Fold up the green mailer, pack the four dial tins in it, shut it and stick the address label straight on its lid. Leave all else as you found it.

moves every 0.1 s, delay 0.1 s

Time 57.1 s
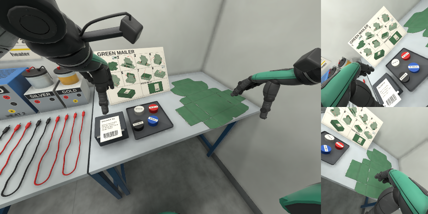C542 R576553321500600501476499597096t515488623i521606624m504606625r487607622l472604602e617500220 L464547314500600500522500403096t515512623i521394624m504394625r487393622l472396602e400542266 E486530

hold
R500496499 L500496499
R500488499e508501501 L500488499e502490497
R501480499501500500500e513497502 L501479499501500500500e503483494
R501474499e512490503 L501473498e505479493
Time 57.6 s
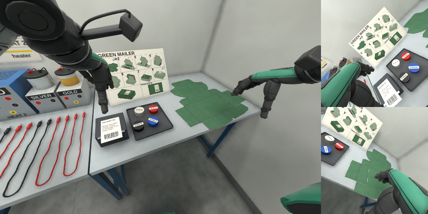C541 R576552322500600501476499597096t515488623i521606624m504606625r487607622l472604602e618503221 L463546315500600500523500403096t515512623i521394624m504394625r487393622l472396602e400543267 E486530

R500475498e509487505 L501475498e506483495
R499477500e507486505 L499477500e507484496
R499481501e506485504 L499482501e505485495
R500483501e506485504 L500484501e504486495
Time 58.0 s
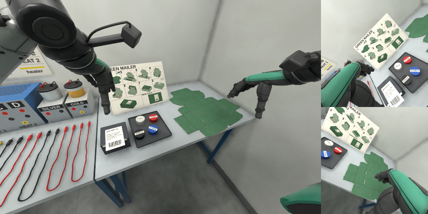C538 R574553327500600502476498597096t515488623i521606624m504606625r487607622l472604602e621510228 L462546319500600501523501403096t515512623i521394624m504394625r487393622l472396602e401546270 E486530

R500486501e505484505 L500487501e503487493
R500494501499500500500e504489505 L500494501499500500500e501492494
L499500501e500498497
L499502501
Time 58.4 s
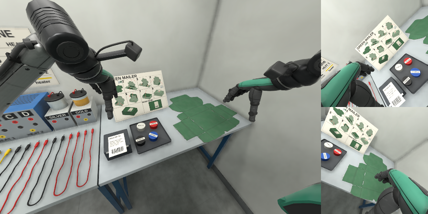C536 R573557331500600501476499597096t515488623i521606624m504606625r487607622l472604602e622512234 L461551323500600500523500403096t515512623i521394624m504394625r487393622l472396602e402549271 E486530

hold
hold
R484507504503490500500 L502508495503508501500e487499490
R469516510505479501500 L503518491504516502500e475497479
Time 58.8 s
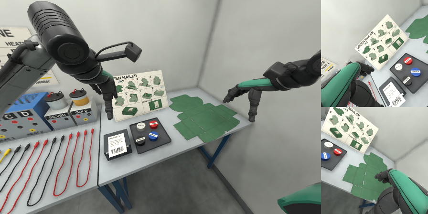C536 R573557331500600501475499597096t515488623i521606624m504606625r487607622l472604602e622512233 L461552323500600500521500402096t515512623i521394624m504394625r487393622l472396602e402549270 E486530

R462521513505475501500 L501523490504519502500e473499474
R462520514505475501500 L501523491505519502500e478506475
R462521513505475502500 L502524491505519502500e481512475
R463520512506475502500 L503524491504520502500e485518476
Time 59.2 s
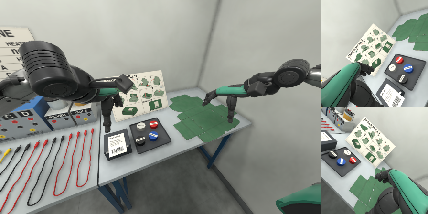C536 R557566337497600508441492581096t515488623i521606624m504606625r487607622l472604602e625520246 L462562319497600508493508401096t515512623i521394624m504394625r487393622l472396602e392550261 E486530

R464519513506476502500 L503523490504520501500e488518475
R463521512505476502500 L502523490505519501500
R463520513505475502500 L502522491505519502500
R463520513506475501500 L502523491504519502500
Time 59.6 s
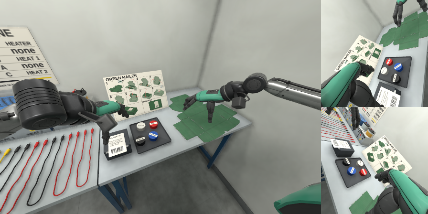C536 R540575343491599513416485553096t515488623i521606624m504606625r487607622l472604602e623534262 L463572315498599516464514408096t515512623i521394624m504394625r487393622l472396602e385557250 E486530

R463520513506476501500 L502524491504519502500
R463520513505476502500 L501524491505519502500
R463520513505475502500 L501524490505519502500
R463520513506475502500 L502524490504519502500
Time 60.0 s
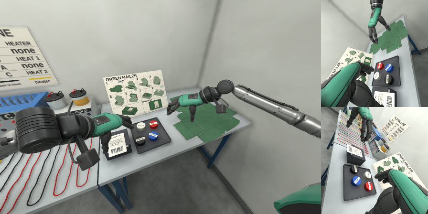C536 R524584349483597516404481518096t515488623i521606624m504606625r487607622l472604602e614551278 L464582312499597523439518423096t515512623i521394624m504394625r487393622l472396602e381559239 E486530

R463520514506476501500 L502523491504519501500
R464520514506476501500 L501523491504519501500
R464520513506475502500e457515528 L501524490505518502500
R466518512505477502500 L501522491505517502500
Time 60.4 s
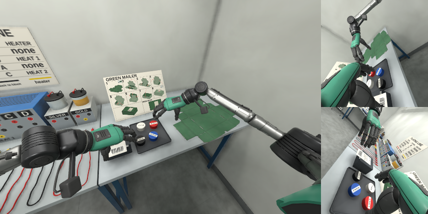C536 R508593355475596516404479479096t515488623i521606624m504606625r487607622l472604602e598564291 L466592308504596529419520445096t515512623i521394624m504394625r487393622l472396602e378559230 E486530

R478511507504486501500 L501513495502511501500
hold
R501499500 L501500499500501500500
hold
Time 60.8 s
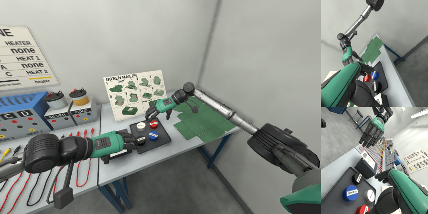C537 R500597357472595515410479462096t515488623i521606624m504606625r487607622l472604602e586566298 L466597306507595531412521456096t515512623i521394624m504394625r487393622l472396602e378559227 E486530

hold
L500499500
B503496498
B508490494
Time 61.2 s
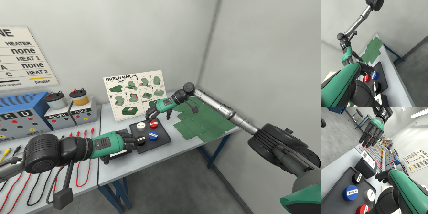C536 R500597357472595516410479463096t515488623i521606624m504606625r487607622l472604602e586566298 L466597306507595531412521457096t515512623i521394624m504394625r487393622l472396602e378559227 E486530

B514483491
B520476487
B525469483
B528464480
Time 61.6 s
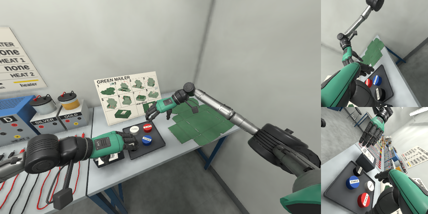C536 R500597358472595516410479463096t515488623i521606624m504606625r487607622l472604602e585566297 L466597306507595531412521457096t515512623i521394624m504394625r487393622l472396602e377559225 E486530

R501500501 B532460478
B535456476
B537453474
B538451473
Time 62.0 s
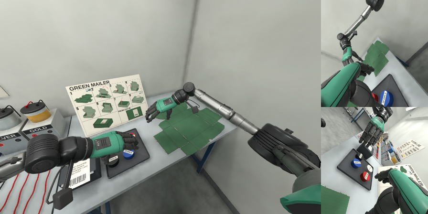C536 R500597358472595516410479463096t515488623i521606624m504606625r487607622l472604602e584566297 L466597306507595531412521457096t515512623i521394624m504394625r487393622l472396602e376559224 E486530

B539450473
B539451474
B537453475
B534456476
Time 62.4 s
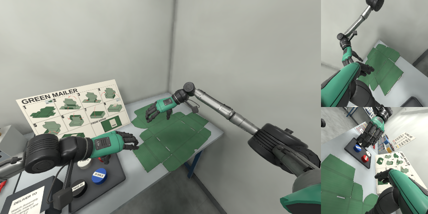C537 R500597357471595516410479463096t515488623i521606624m504606625r487607622l472604602e583566296 L466597306507595531412521456096t515512623i521394624m504394625r487393622l472396602e375559223 E486530

B531460478
B528465481
B524471484
B518478487
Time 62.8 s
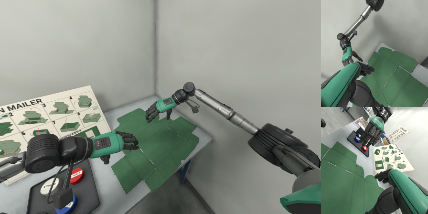C537 R500597357471595515410479463096t515488623i521606624m504606625r487607622l472604602e584566297 L466597306507595531412521456096t515512623i521394624m504394625r487393622l472396602e376559225 E486530

B512485491
B507492496
hold
hold
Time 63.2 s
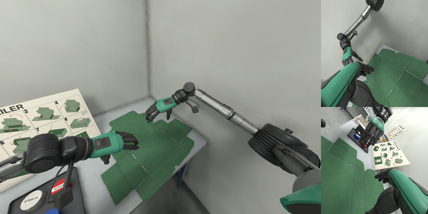C537 R500597357471595515410479463096t515488623i521606624m504606625r487607622l472604602e585566298 L466597306507595531412521456096t515512623i521394624m504394625r487393622l472396602e377559227 E486530

hold
hold
hold
hold
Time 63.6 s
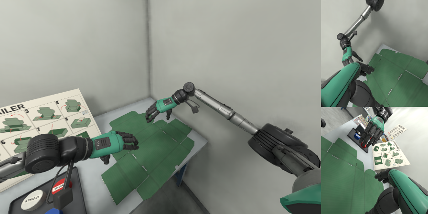C536 R500597357472595516410479463096t515488623i521606624m504606625r487607622l472604602e586566298 L466597306507595531412521457096t515512623i521394624m504394625r487393622l472396602e377559227 E486530

hold
hold
E508505
E531517
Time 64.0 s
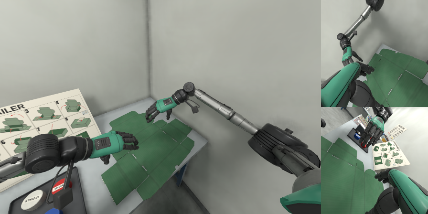C536 R500597358472595516410479463096t515488623i521606624m504606625r487607622l472604602e586566298 L466597306507595531412521457096t515512623i521394624m504394625r487393622l472396602e378559228 E486530

E559532
E579542
E577541
E554529
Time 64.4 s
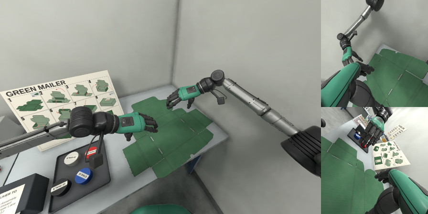C544 R531594355476595522403479485096t515488623i521606624m504606625r487607622l472604602e600564277 L486594313514595528405521479096t515512623i521394624m504394625r487393622l472396602e381556258 E500538

hold
hold
hold
hold
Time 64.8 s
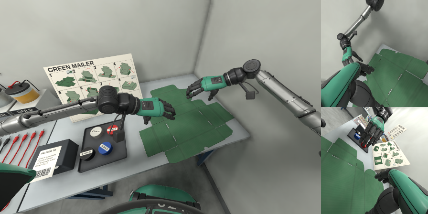C548 R548593350479595525402479499096t515488623i521606624m504606625r487607622l472604602e606562263 L498592315518595526403521492096t515512623i521394624m504394625r487393622l472396602e386555275 E508542

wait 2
R501519498 L500519498
R501538497 L501538497
R501546496 L502546497
R502543496 L501545496500500501500
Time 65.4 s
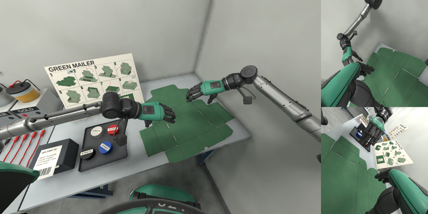C548 R549601350480595525402479499096t515488623i521606624m504606625r487607622l472604602e605565262 L498600314518595526403521492096t515512623i521394624m504394625r487393622l472396602e387558274 E508542

R502538497500500499500 L500539496
R500531498 L500531497
R500523499 L500523499
R500516499 L500516500
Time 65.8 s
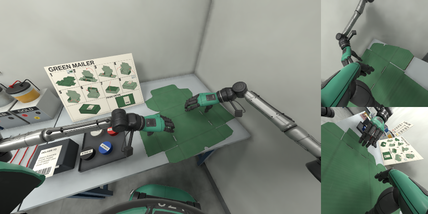C548 R549617349480595525402480499096t515488623i521606624m504606625r487607622l472604602e603571260 L498617313518595526402520492096t515512623i521394624m504394625r487393622l472396602e388564272 E508542

R500508500 L500508500
R500506499 L498506501
R498506497499501501500e503499497 L492505511500501500500
R495505495499502501500 L486505521500502500500t503500500
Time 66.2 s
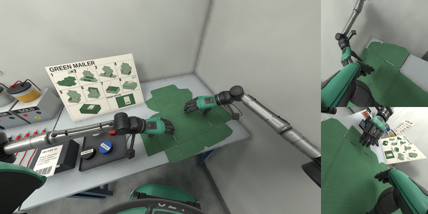C548 R549621349481595526402481499096t513487623i521606624m504606625r487607622l472604602e602572261 L499621314517595526402520492096t513512623i521394624m504394625r487393622l472396602e389566273 E508542

R494504494499502501500t505502501 L483506525500502499500t501500500
R493503493499502502500t508503502 L483505523500503498500
R493503494499503502500t509504502 L483505521500503498500
R492504495499503502500t510505502 L484505522500502498500t501498501
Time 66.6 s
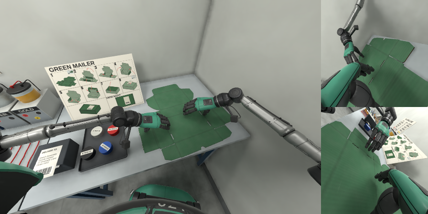C548 R547621346482595526402481502096t510485621i521606624m504606625r487607622l472604602e604572258 L493621322517595526402519495096t515513623i521394624m504394625r487393622l472396602e388561274 E508542

R491504494499502502500 L484505523500502498500
R490504494499502502500t509506503 L484505522500503498500
R489504495499503502500t511506503 L484504522500503498500
R488504495499503501500t511507503 L485504522499503498500
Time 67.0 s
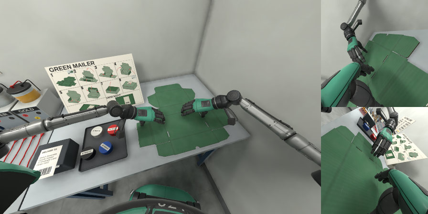C548 R544621344483595527402481505096t513485622i521606624m504606625r487607622l472604602e605572256 L487621331518595526402519498096t514512623i521394624m504394625r487393622l472396602e388559275 E508542

R487504494499503501500t509508503 L486504522499503498500t503499501
R486503494 L486504522
R486504494499502502500t507509503 L486504522500502499500t504498501
R486504495499503503500 L488504520500503498500
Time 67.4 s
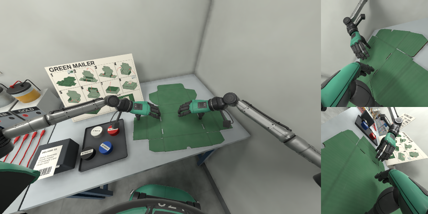C548 R539621342485595527402482509096t516486622i521606624m504606625r487607622l472604602e605573255 L481621340519595525402519501096t514513623i521394624m504394625r487393622l472396602e389560277 E508542

R490504497t506509503 L492504513
R495502499 L497502505t503497501
R499495500t506510503 L500495500
R503486501 L502486497e496492500
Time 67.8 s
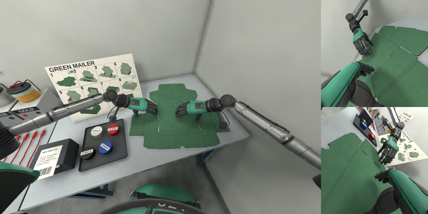C548 R536621341485595527402481511096t516486622i521606624m504606625r487607622l472604602e605573255 L478621346519595524402519504096t516513623i521394624m504394625r487393622l472396602e390561278 E508542

R516475501500500501500t503507502 L503474498t500499500
R527469499t496497499 L501469499t498501500
R519478498t494493498 L501478499t498502499
R507493499t494493498
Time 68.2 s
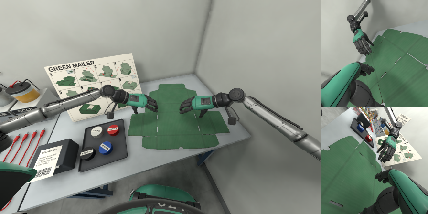C548 R542611341484595527403480511096t521495625i521606624m504606625r487607622l472604602e609569253 L478612344521595524402520504096t517511623i521394624m504394625r487393622l472396602e389557277 E508542

Lt499501500
hold
hold
hold
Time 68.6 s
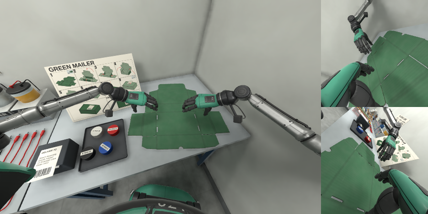C548 R544610341483595527403480511096t515488623i521606624m504606625r487607622l472604602e610568252 L478610344521595524402521504096t515513623i521394624m504394625r487393622l472396602e388556277 E508542

L500499499
hold
L500500500
hold
hold
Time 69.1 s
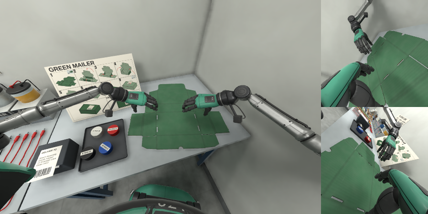C548 R544610341483595527403480511096t515488623i521606624m504606625r487607622l472604602e610568252 L478610344521595524402521504096t515512623i521394624m504394625r487393622l472396602e388556277 E508542

Lm500501500
Li498500500m500515500r500508501l500501501
Li496500500m500547485r500538496l502520507
Li495500500m501556465r502563471l505552499
Lm502543453r502555450l507563472
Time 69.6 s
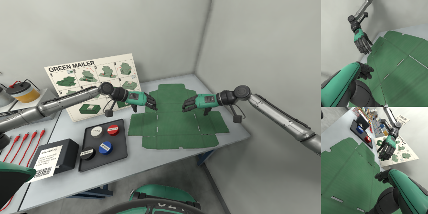C548 R544610341483595527403480511096t515488623i521606624m504606625r487607622l472604602e610569252 L478610344521595524402521504087t515512623i518395624m504426619r487417621l473407607e388556277 E508542

Li498500500m502519463r502528451l505543452
Lr501506472
Ll500500481
Lr500499497
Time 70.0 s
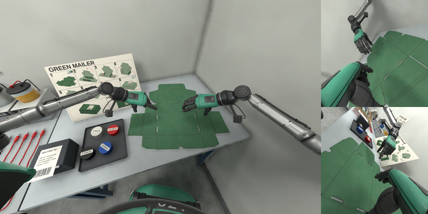C548 R544610341483595527403480511096t515488623i521606624m504606625r487607622l472604602e610569252 L478610344521595524402521504072t515512623i516395624m506456575r490460569l478461563e388556277 E508542

Rm500499500 Lr500500498l501500498
Ri498500500m500485500r500492501l500499501
Ri496500500m500453485r500462496l502480507 Lr500500499
Ri495500500m501444465r502437471l505448499
Rm502457453r502445450l507437472
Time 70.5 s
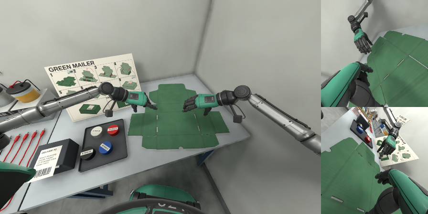C548 R544610341483595527403480511094t515488623i519606624m504587624r487594623l472600605e610569252 L478610344521595524402521504071t515512623i516394624m506457575r490460566l479461560e388556277 E508542

Ri498500500m502481463r502472451l505457452
Rr501495472
Rl500500481
Rr500500497
